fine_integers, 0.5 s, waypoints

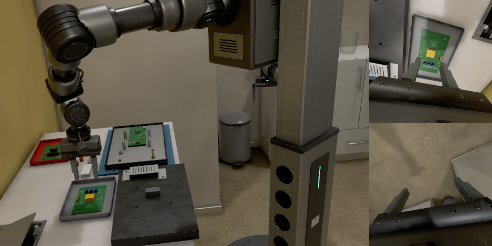R 424 -503 25, 0 0 -100, 74 68 0, 110. L 263 585 98, 1 0 -100, 57 82 1, 46. Base. Camera -702 972 645, 72 -59 -37, -65 -76 -6
42426,-50312,2527,12639,28760,5,11000,26329,58500,9770,9291,29951,71,4589,0,0,0

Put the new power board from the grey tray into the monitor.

42466,-50313,2499,12643,28766,1,11000,26415,58620,2079,9463,30003,-29,4589,1,0,3
